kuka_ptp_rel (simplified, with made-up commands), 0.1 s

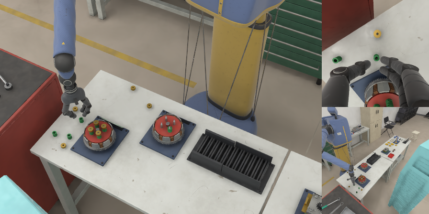R joints 89 32 -123 80 -56 5 -18, 846 -283 74, -1 0 -100, -92 39 1, 24, tips 0 -24 177, 15 23 178, -15 23 178. Torso joints 894. Base. Camera 1534 888 1749, -46 -42 -79, -65 76 -3

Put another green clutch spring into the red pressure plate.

PTP_REL {A1 -0.19, A2 -0.03, A3 -0.02, A4 -0.18, A5 0.13, A6 -0.04, A7 -0.10}
GRIP(26.1)
SET_thumb({thumb_x 0.0, thumb_y -2.0, thumb_z 0.0})
SET_index({index_x 0.0, index_y 2.0, index_z 0.0})
SET_middle({middle_x 0.0, middle_y 2.0, middle_z 0.0})
